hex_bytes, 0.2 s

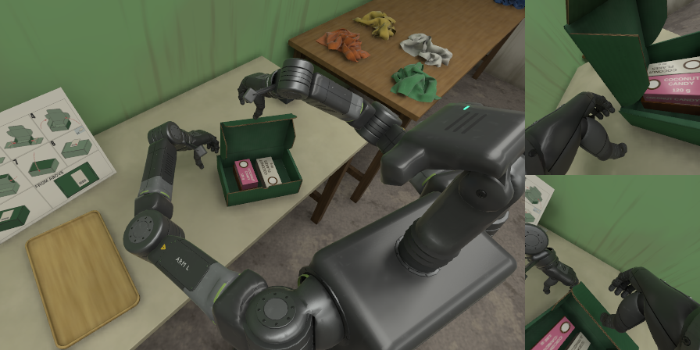R 20 566 666, -9 99 14, -56 -17 81, 44, tips 15 18 125, 21 76 126, 4 76 125, -13 77 122, -28 79 109. L -106 798 671, 17 99 2, -49 11 -86, 62, tips 15 -8 124, 21 -85 125, 4 -86 125, -12 -86 122, -28 -89 109. Base. Camera 1644, 8 79 61, 100 -10 0

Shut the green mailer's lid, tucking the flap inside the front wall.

7F88118028008008008B8800800800800800800800800800800800800800800800800800800800800800597800800800800800800800800800800800800800800800800800800
